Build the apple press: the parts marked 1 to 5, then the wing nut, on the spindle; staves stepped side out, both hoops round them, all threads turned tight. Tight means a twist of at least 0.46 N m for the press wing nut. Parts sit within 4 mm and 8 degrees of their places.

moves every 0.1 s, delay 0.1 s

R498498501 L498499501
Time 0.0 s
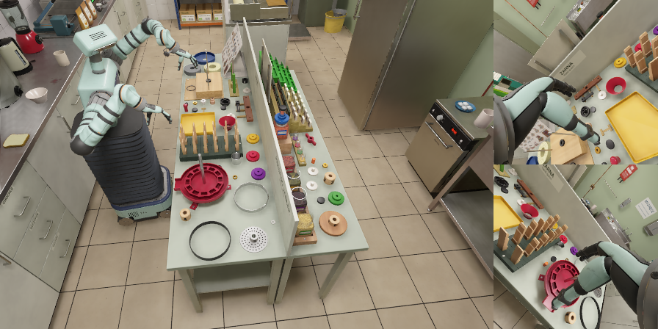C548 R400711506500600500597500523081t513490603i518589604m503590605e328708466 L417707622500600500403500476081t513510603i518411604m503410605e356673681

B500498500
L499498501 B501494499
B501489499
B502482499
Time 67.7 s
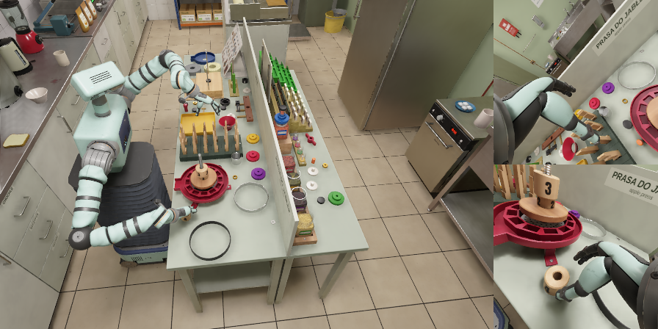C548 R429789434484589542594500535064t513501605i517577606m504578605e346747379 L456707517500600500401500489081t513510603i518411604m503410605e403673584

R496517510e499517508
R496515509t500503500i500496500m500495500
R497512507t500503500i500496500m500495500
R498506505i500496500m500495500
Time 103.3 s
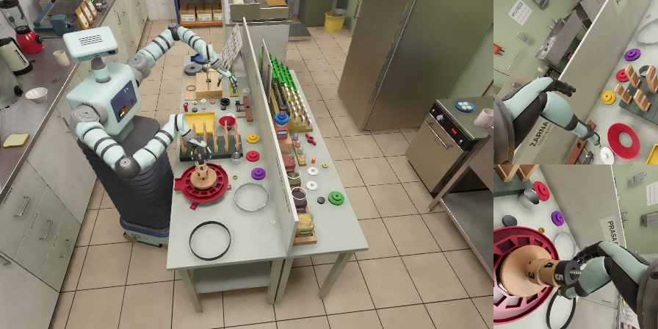C548 R447745482493593464599511509053t513507605i517572606m504571606e385708433 L473720596500600500403500524081t513510603i518411604m503410605e399670656

R500478510t500502500i500499500m500497500
R500477521502500499500t500507500i500493500m500491500
R498483533504500499500t500510500i500490500m500488500
R496493543506500499500t500510500i500490500m500488500
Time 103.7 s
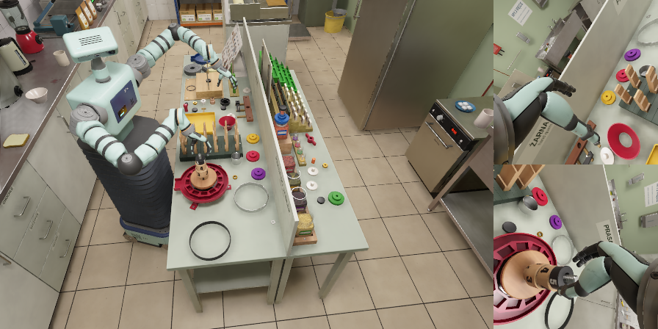C548 R447737489494594466599510510045t513510605i517569606m504567606e391703438 L473720596500600500403500524081t513510603i518411604m503410605e399670656

R496502547507500499500t500510500i500492500m500494500
R495507548508500498500t500504499i500493499m500496499
R494508548509500498500t499504499
R494510547510500498500t500502499m500497499e510517528
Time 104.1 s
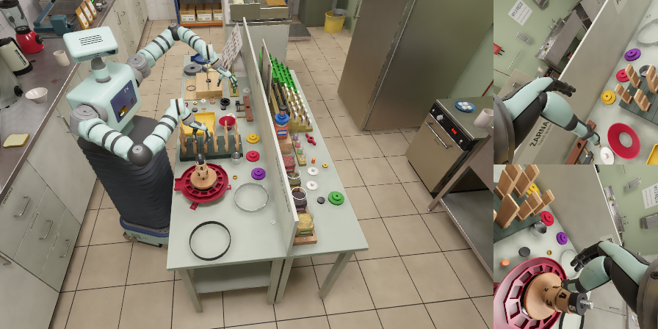C548 R445739510496597476599507510026t513519605i517559605m504558605e397704450 L473720597500600500403500524081t513510603i518411604m503410605e399670656

R495512546511500498500t500508498i500495499m500496499
R496514546510499498500t500502500i500499500m500499500
R497516544509499498500t500505499i500497499m500498499
R497518542508500498500t500498501i500502501m500502501
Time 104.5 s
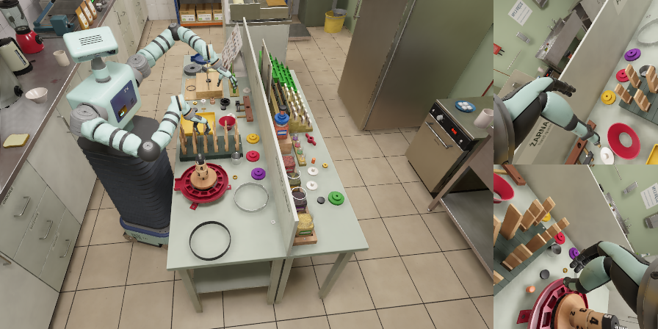C548 R444745531498599490599503511019t513524603i517555605m504555605e400712463 L473720597500600500403500524081t513510603i518411604m503410605e399670656

R497518537507500498500t500503500i500498500m500499500
R498516525505500498500t500497501i500502501m500502501
R498513512503500499500
R498507504502500499500
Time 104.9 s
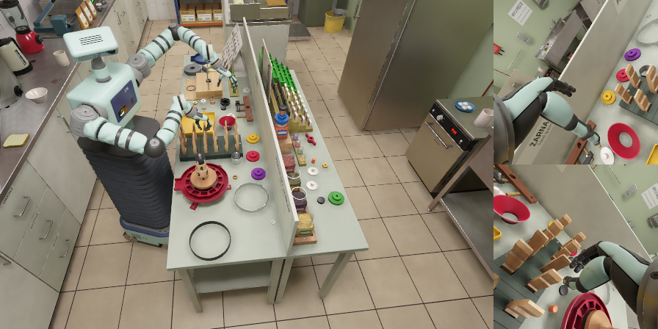C548 R443753545499600499599501511019t513524604i517555605m504556605e400718471 L473720597500600500403500524081t513510603i518411604m503410605e399670656

hold
R499499499
hold
hold
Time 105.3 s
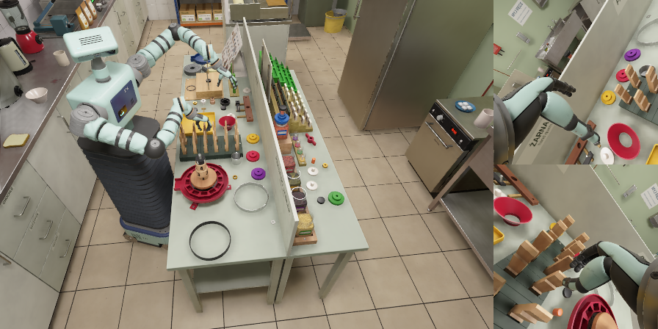C548 R443755546500600500599500511022t513522604i517557605m504557605e400719471 L473720596500600500403500524081t513510603i518411604m503410605e399670656

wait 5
R498498499
hold
hold
R498509499
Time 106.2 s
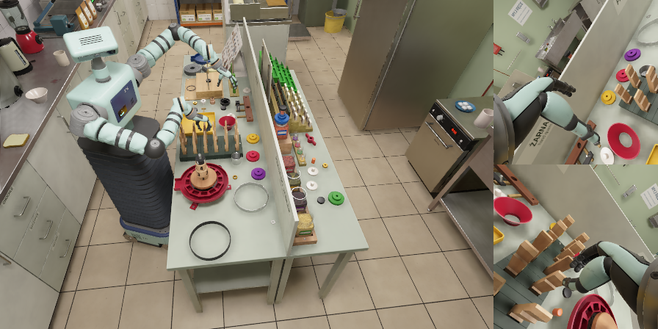C548 R443755546500600500599500511022t513522604i517557605m504557605e400719471 L473720597500600500403500524081t513510603i518411604m503410605e399670656

R498519499t500503500i500497500m500497500
R498521499t500505500i500495500m500495500
R499518499i500495500m500495500
R499510499t500504500i500495500m500495500
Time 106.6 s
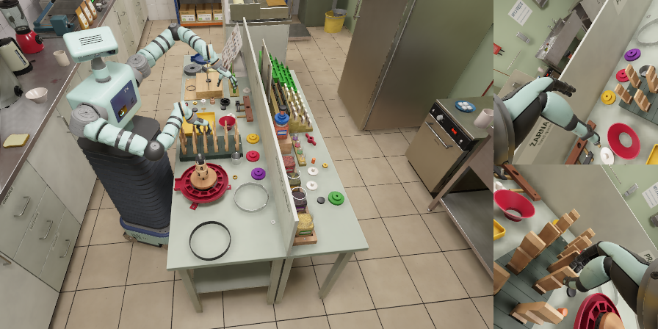C548 R443764546500600500599500511015t513526604i517553605m504553605e398723471 L473720597500600500403500524081t513510603i518411604m503410605e399670656

Rt500504500i500495500m500495500
Ri500495500m500495500
Rt500504500i500494500m500494500
Rt500501500i500498500m500499500
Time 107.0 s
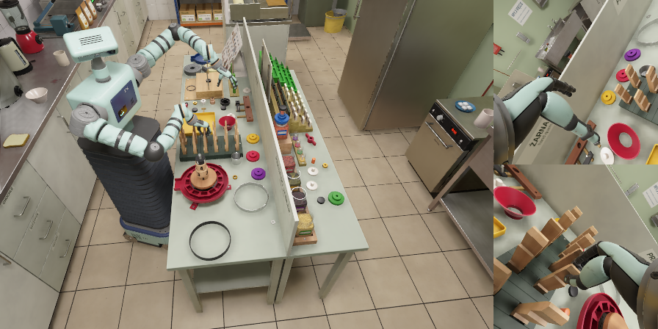C548 R443764546500600500599500511008t513528605i517548606m504548606e398724471 L473720597500600500403500524081t513510603i518411604m503410605e399670656

Rt500506498i500496498m500499499
Rt501512496i500494497m500498498
Rt501515494i500492496m500496497
R498497500
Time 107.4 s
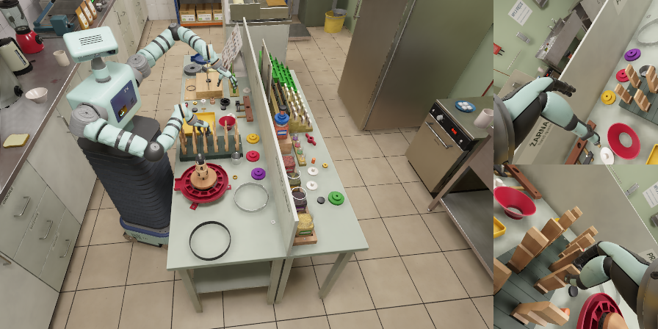C548 R443764546500600500599500511006t513529604i518547605m504548605e398724471 L473720597500600500403500524081t513510603i518411604m503410605e399670656

R498488500t501513496i499491497m500495498
R499477499
R499470498500499500500
R497468496500498500500
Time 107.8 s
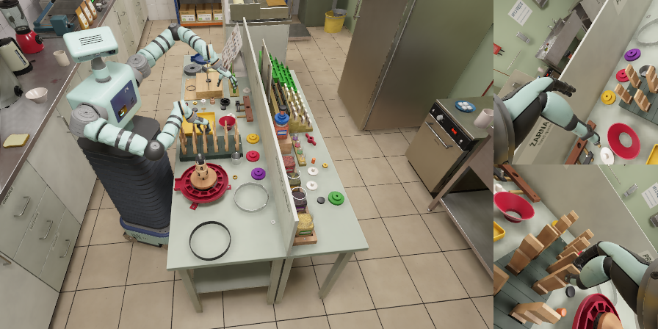C548 R443756546500600500599500512006t513529604i518547606m504548605e399720471 L473720597500600500403500524081t513510603i518411604m503410605e399670656

R491473482500494499500
R485478467499489498500
R481482458499485498500
R480484455499483499500
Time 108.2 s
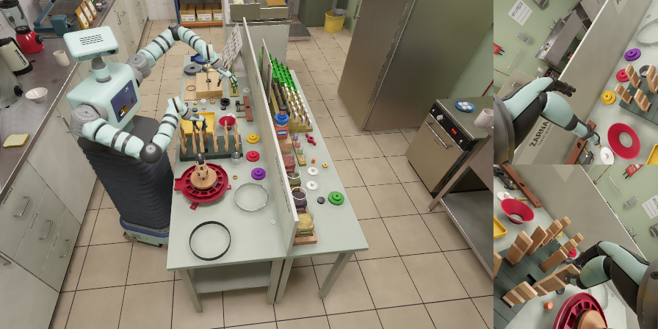C548 R438747534503600500596497527006t513529604i518547606m504548605e396717456 L473720597500600500403500524081t513510603i518411604m503410605e399670656

R481486456499482498500
R482488459499482498500
R483488461499482498500
R484489462500482498500
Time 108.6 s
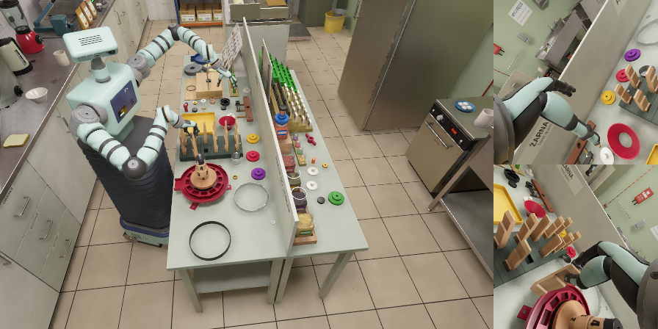C548 R431741516507600500586494551006t513529604i518547606m504548605e385715435 L473720596500600500403500524081t513510603i518411604m503410605e399670656

R486489463500482498500
R487490463500481498500
R489491462500481498500
R491491462500482498500e466494477
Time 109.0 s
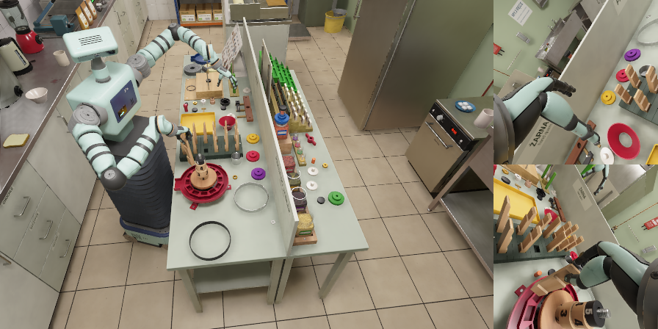C548 R426737500510599502568492573006t513529604i518547606m504548605e369712420 L473720596500600500403500524081t513510603i518411604m503410605e399670656

R494491462501482499500e470495482
R497491462501482499500e474495486
R501492461501482498500
R504493461501482498500
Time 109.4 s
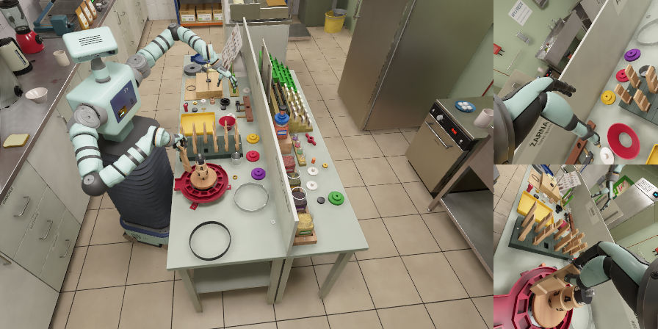C548 R425734483511599507545489589006t513529604i518547606m504548605e357710413 L473719596500600500403500524081t513510603i518411604m503410605e399670656

R509494462501482498500
R514495462501482498500
R517498462501481498500
R520502462501481498500
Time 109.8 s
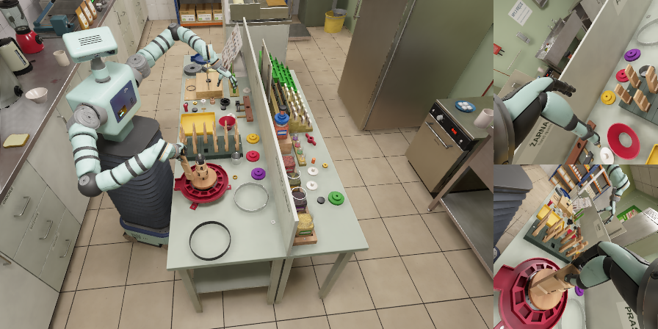C548 R431733466511598513518485597006t513529604i518547606m504548605e359710414 L473719596500600500403500524081t513510603i518411604m503410605e399670656

R525508463501482498500
R528515468500483499500
R523521481500487499500
R515523494500490499500
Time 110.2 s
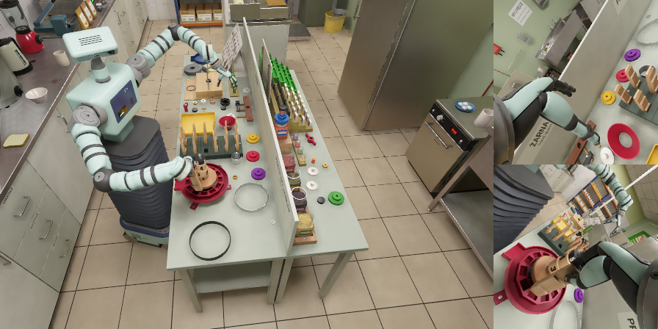C548 R443739453510598519494482598006t513529604i518547606m504548605e371710421 L473720596500600500403500524081t513510603i518411604m503410605e399670656

R507517501499494499500
R501508504
R499502503499499500500
hold
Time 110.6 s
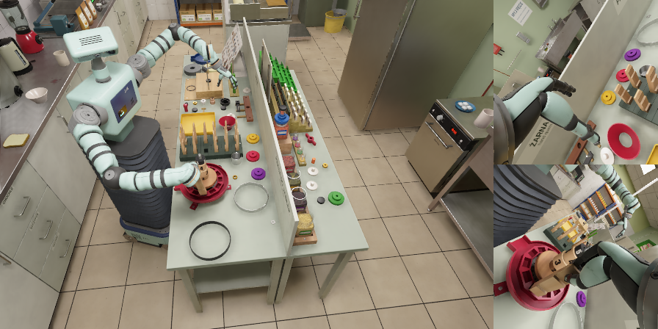C548 R445744454509598519488482598006t513529604i518547606m504548605e375712424 L473719596500600500403500524081t513510603i518411604m503410605e399670656

R499498500
hold
hold
hold
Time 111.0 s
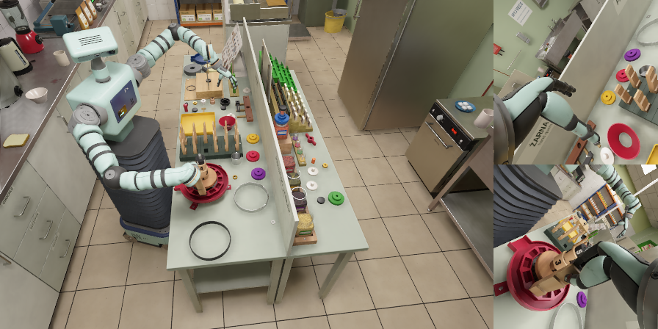C548 R445744454509598519488482598006t513529604i518547606m504548605e375712424 L473720596500600500403500524081t513510603i518411604m503410605e399670656

hold
hold
hold
R499499501
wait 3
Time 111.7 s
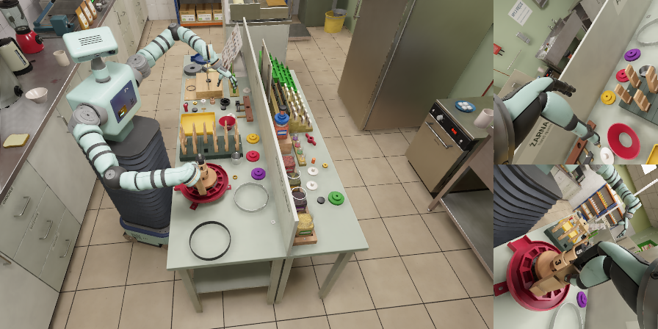C548 R445744454509598519488482598006t513529604i518547606m504548605e375712424 L473720596500600500403500524081t513510603i518411604m503410605e399670656

hold
hold
hold
R500502503502499499500
R501505505504498499500
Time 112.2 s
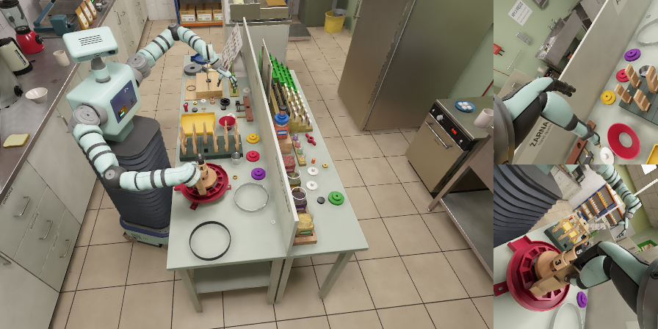C548 R445745454509598519488482598006t513529604i518547606m504548605e375713425 L473719596500600500403500524081t513510603i518411604m503410605e399670656

R501505503
R499503500
R497501498
R495500496
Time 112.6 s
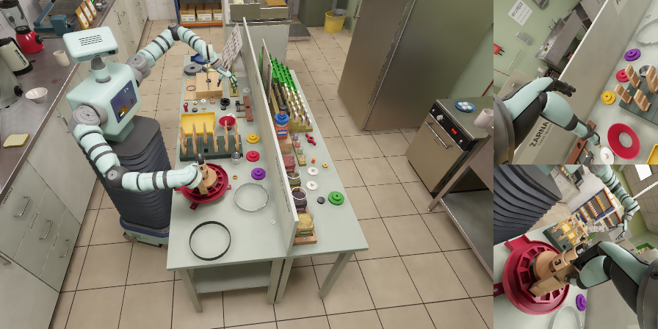C548 R446747455509597522486479597006t513529604i518547606m504548605e376714426 L473720596500600500403500524081t513510603i518411604m503410605e399670656

R496499496500500501500
R499499499499500503500
R507501506495499506500
R513503512492499509500
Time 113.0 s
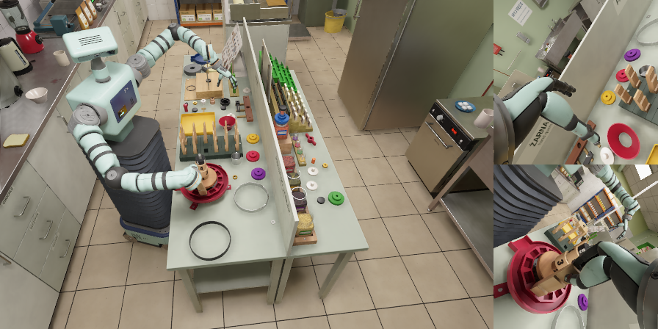C548 R445748454506598521487480597006t513529604i518547606m504548605e379713428 L473719596500600500403500524081t513510603i518411604m503410605e399670656

R509504516491500506500
R502504516490500501500
R499505512492500499500
R498505508495500499500
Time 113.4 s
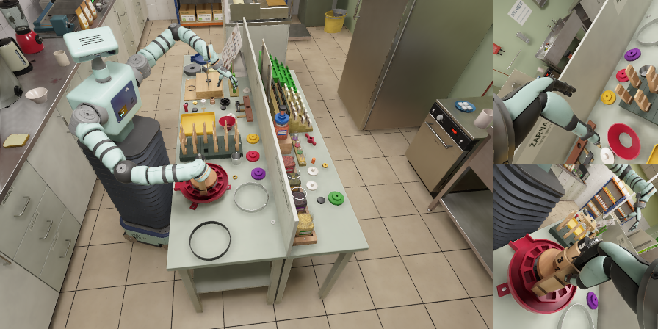C548 R449750460499600509487491599006t513529604i518547606m504548605e383712431 L473720597499600500403499524081t513510603i518411604m503410605e399670656

R498503504
hold
hold
hold
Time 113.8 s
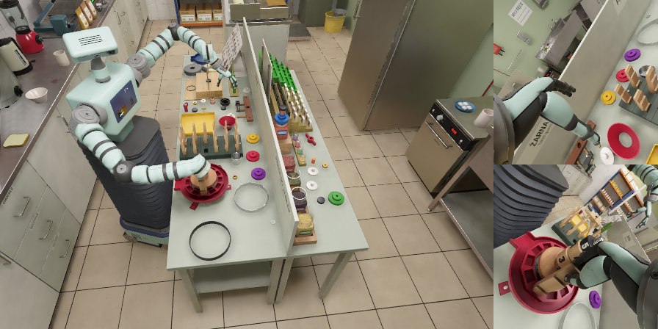C548 R449752462500600504487496599006t513529604i518547606m504548605e383712432 L473719596500600500403500524081t513510603i518411604m503410605e399670656

Rt501510496i500493497m500496498
Rt500503499i500498499m500499499
Rt500499500i500501500m500501500
Rt500499500i500502500m500502500
Rt500498500i500502500m500502500
Rt500498500i500502500m500502500
